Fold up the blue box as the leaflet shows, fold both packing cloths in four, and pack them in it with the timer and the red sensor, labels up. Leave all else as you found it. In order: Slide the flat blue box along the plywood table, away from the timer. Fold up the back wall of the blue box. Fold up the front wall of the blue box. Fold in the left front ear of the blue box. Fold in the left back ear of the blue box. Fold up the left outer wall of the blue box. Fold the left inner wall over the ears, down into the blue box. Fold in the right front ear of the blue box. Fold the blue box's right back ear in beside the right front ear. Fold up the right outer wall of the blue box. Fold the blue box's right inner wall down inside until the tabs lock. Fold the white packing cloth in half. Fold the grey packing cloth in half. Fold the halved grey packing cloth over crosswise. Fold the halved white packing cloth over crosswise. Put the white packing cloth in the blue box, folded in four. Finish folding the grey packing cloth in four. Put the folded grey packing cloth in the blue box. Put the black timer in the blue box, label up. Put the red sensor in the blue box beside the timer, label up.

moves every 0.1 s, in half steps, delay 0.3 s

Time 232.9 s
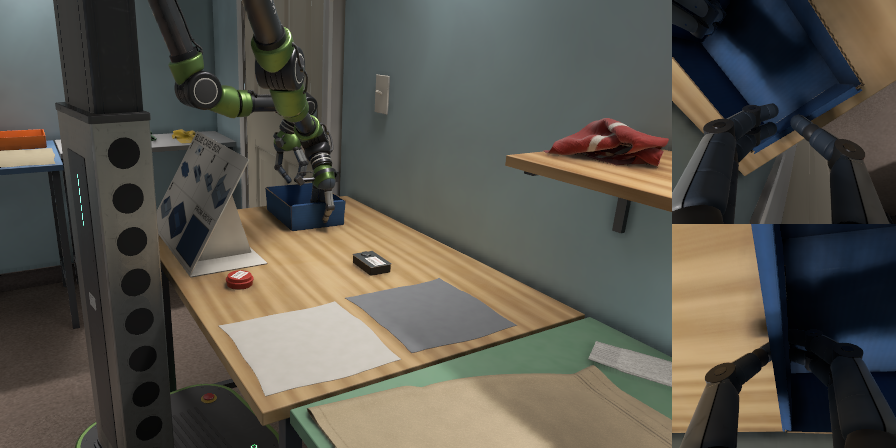C519 R491633643502600495458505591004t500490643i512511644m488510644e463526596 L465616689519597482409524533014t500516646i512485646m488485646e402544642

L500514497
hold
hold
hold
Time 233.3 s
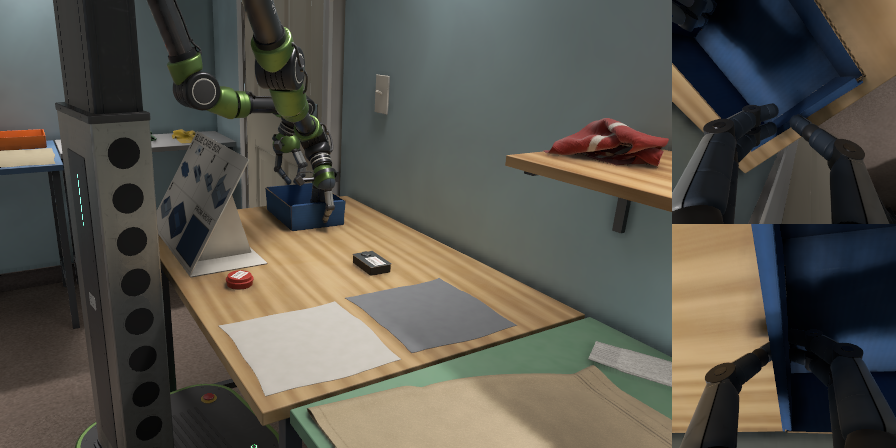C519 R491633643502600495458505591004t500490643i512511644m488511644e463526596 L465617690519597484409524534012t500514645i512485646m488485646e402544642

L500494500t500504501
L499476504t500506502i500499500m500499500
L497460508t500506502
R500502490 L494452508500502500500t500502500i500498500m500498500
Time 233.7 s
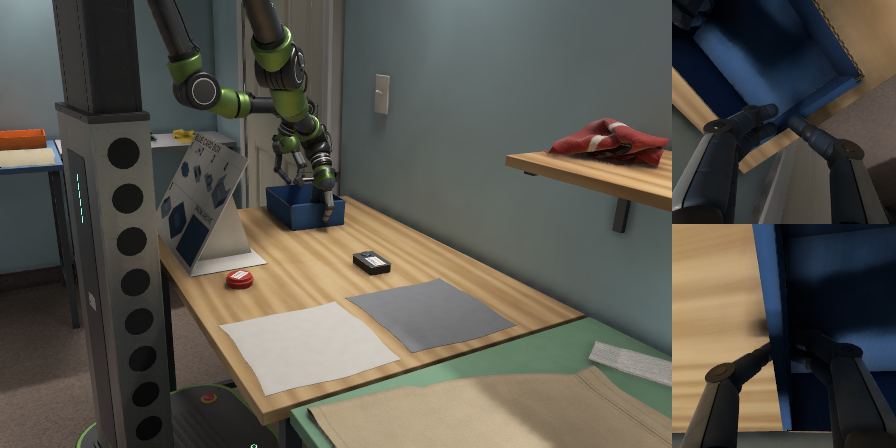C519 R491633643502600495458505591004t500490643i512511644m488511644e463526596 L465618690519597484409524534011t500513644i512485646m488485646e403544642

R505500474 L493458500503514500500
R515500454 L494466495504528498500
R522500436 L494472488506540499500i500499500
R525500431 L495474486506544499500t500501500i500499500m500499500
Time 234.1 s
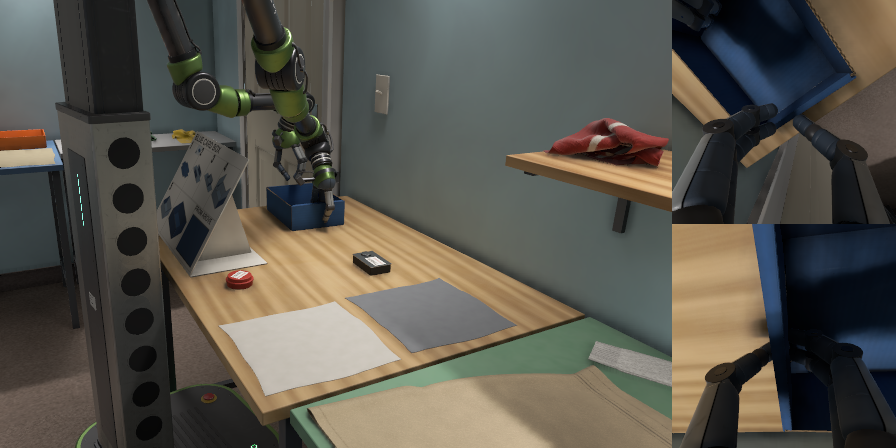C519 R491633643502600495458505591004t500490643i512511644m488511644e462528594 L464612691519597483409524535018t500519646i512484646m488484646e402545641

R526500430 L497478485507544498500i500499500
R527500432 L497480485507544498500t500501500i500498500m500498500
R526500434 L498482483507544498500
R526500437 L498484483507544498500t500501500m500498500
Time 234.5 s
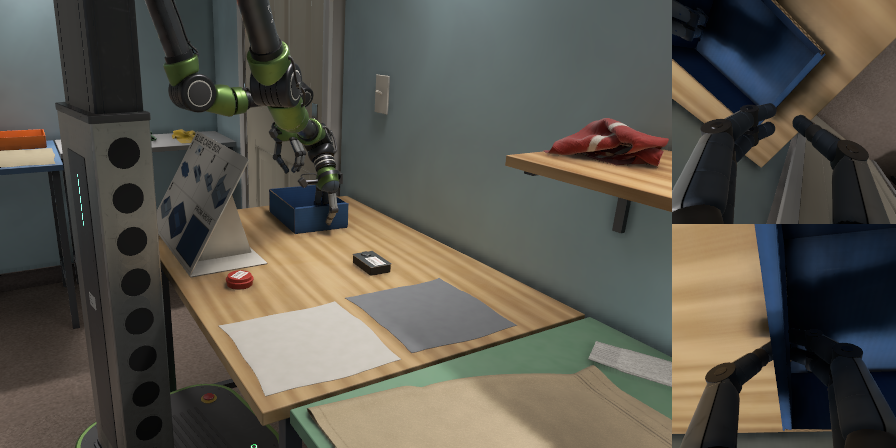C519 R495633632502600495458505591004t500490643i512511645m488511645e461537579 L463607690516597482421523557019t500519645i512483646m488483646e399546638

R526500437 L499488482507544498500i500499500
R527500435 L499490482507544498500t500502500i500499500
R527500435 L500494480506546499500i500499500m500499500
R527500435 L503494480507544500500t500502500i500498500m500498500
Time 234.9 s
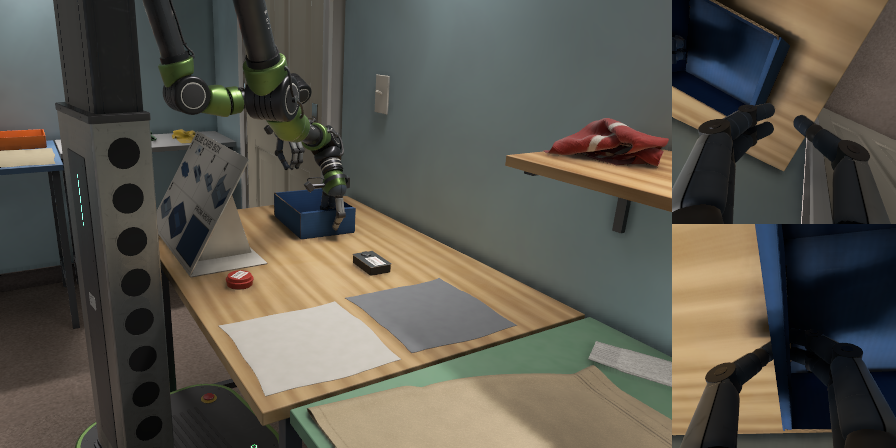C519 R500633622502600495458505591004t500490643i512511645m488511645e460542568 L463604687512598482439522576022t500520645i512481647m488481646e395547635

R526500437 L504496475507544500500
R526500437 L505496474507544500500t500501500i500498500
R526500437 L505496474507544500500t500501500m500499500
R526500437 L506496472506546502500t500501500m500499500
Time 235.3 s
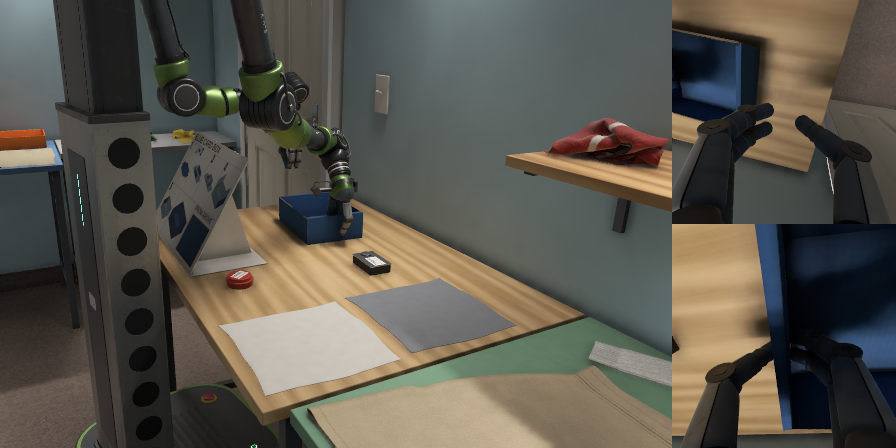C519 R504633613502600495458505591004t500490643i512511645m488511645e458545559 L463603684508598483459519589025t500522645i512480647m488480646e392548632

R526500437 L506496472504546501500t500501500i500499500m500499500
R526500437 L508496470504544501500t500502500i500498500m500498500
R525500438 L508498470506544499500
R522502441t500514493i500490496m500491497 L508496470507544500500m500498500
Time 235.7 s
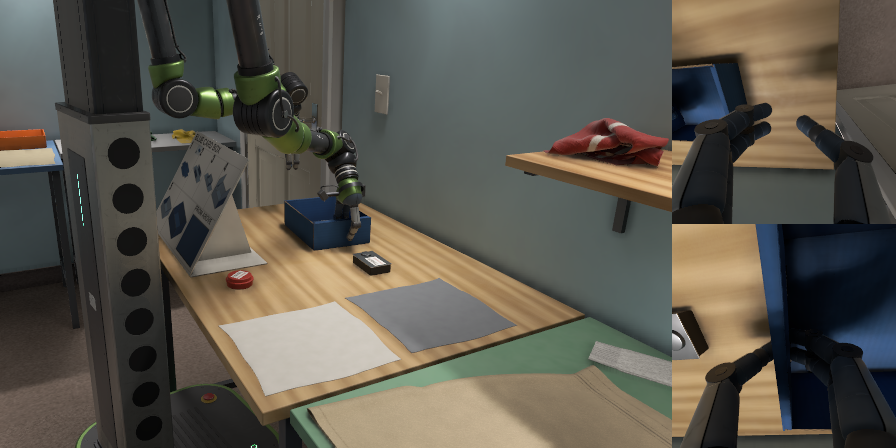C519 R508633602502600495458505591004t500490643i512511645m488511645e456547552 L464603680503599485483515597028t500523645i512478647m488478646e390548629

R516502457t500505498i500496499m500497499 L506498472506544499500t500501500i500499500
Rt500499500i500501500m500501500 L504498472506544499500t500501500i500499500
Rt500498500i500502500m500502500 L502498474507544498500t500501500i500499500m500499500
Rt500497500i500503500m500503500 L501498476505544496500t500502500i500498500m500499500
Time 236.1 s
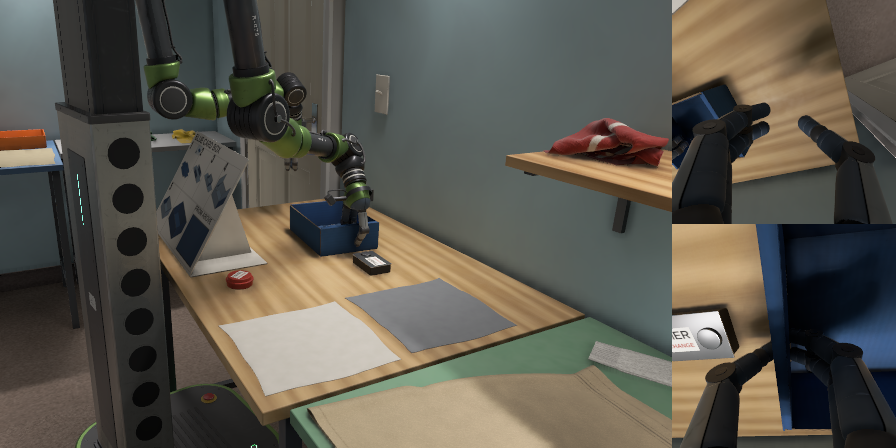C519 R513633592502600495458505591004t500490643i512512645m488511645e454548546 L466602675499599489510512599031t500525645i512477647m488476647e386549627

Rt500496500i500504500m500504500 L500498474505544496500t500501500m500499500
Rt500493501i500506501m500506501 L500498474505544496500t500501500m500498500
Rt500493502 L497498475506544495500t500501500i500499500
Rt500494502i500504501m500504501 L498498476506544495500t500502500i500499500m500498500
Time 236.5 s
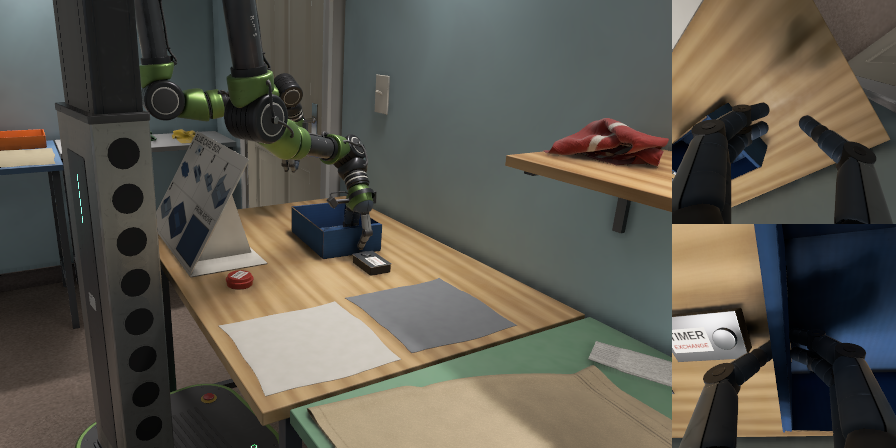C519 R513633590502600495458505591010t500487643i512515645m488514645e454548546 L466602671497600492535508593034t500526646i512475647m488475647e382549625

L497500475506544495500i500499500
Rm500502501 L498500476505546496500i500498500m500499500
Rt500499500 L495500476505546496500t500501500m500499500
L496498479504542495500
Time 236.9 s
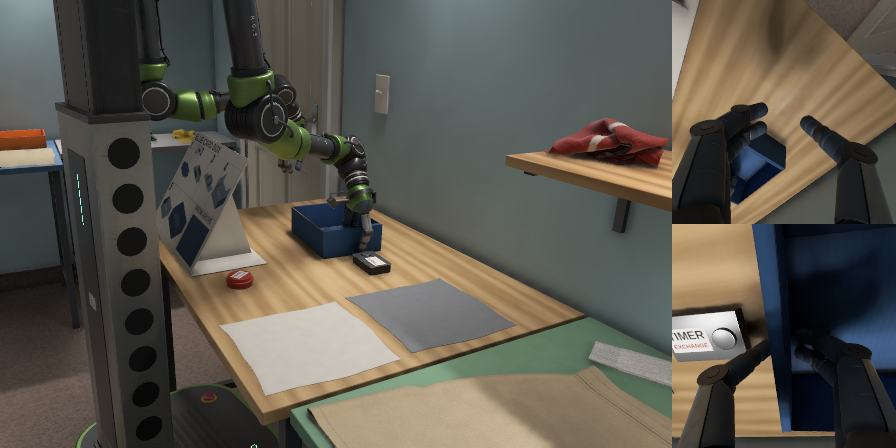C519 R513633590502600495458506591023t500479645i512520646m488519646e454548546 L466602667498600497558504581037t500528646i512474647m488473647e376549623

L495498484504528495500
hold
L498498496501506498500
hold
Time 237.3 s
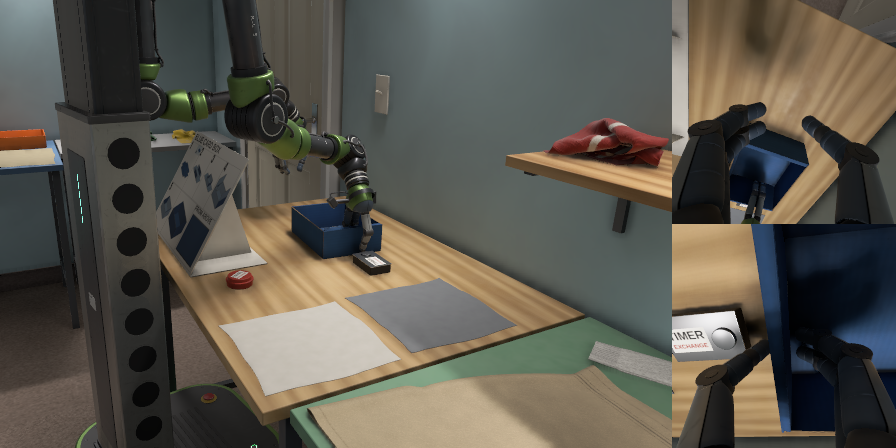C519 R513633590502600495458506591025t500478645i512521646m488521647e454548546 L466602664499600500577500564039t500529646i512472647m488472647e372549621

hold
hold
hold
hold
